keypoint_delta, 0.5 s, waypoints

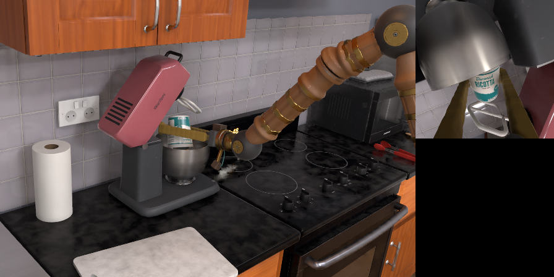R -73 584 1562, -74 14 66, -67 -24 -70, 87. Camera 806, 3 36 93, 100 -8 0

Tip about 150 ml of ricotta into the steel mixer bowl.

R474464496495499493508505508
